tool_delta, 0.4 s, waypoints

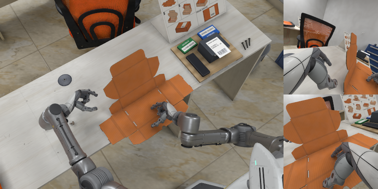R 43 1279 563, -71 70 -6, 4 13 99, 54, tips 11 2 134, 17 99 136, 7 47 80, -11 44 71. L -232 1216 611, 82 57 11, 6 11 -99, 32, tips 13 -18 134, 16 -83 135, 7 -47 81, -11 -44 72. Base. Camera 1302, -1 88 47, 100 1 0

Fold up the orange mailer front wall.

R499485469484489475478t502516500i499485500m500500500r501500500 L515545513484476508499t500500500i500500500m500500500r501501500 B500500500
